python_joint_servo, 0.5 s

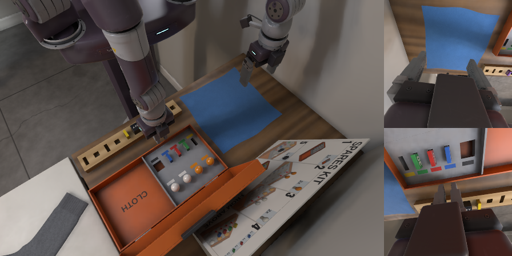R joints -21 46 15 113 0 5 14, 373 -69 68, 1 0 -100, 12 -99 0, 16. L joints 13 23 17 114 0 26 -13, 393 267 192, 0 0 -100, 0 -100 0, 94. Torso joints 828. Base. Camera 698 -140 710, -41 24 -88, 50 87 0
right.servo_j([-0.366, 0.806, 0.258, 1.978, -0.004, 0.090, 0.245])
right.gripper.move(0.016)
left.servo_j([0.231, 0.406, 0.302, 1.985, 0.001, 0.449, -0.231])
left.gripper.move(0.094)
torso.move(0.828)
base.move(0.000, 0.000, 0.000)

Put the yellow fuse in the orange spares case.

right.servo_j([-0.182, 0.695, 0.412, 2.205, -0.005, -0.178, 0.061])
right.gripper.move(0.023)
left.servo_j([0.230, 0.406, 0.302, 1.985, -0.001, 0.448, -0.230])
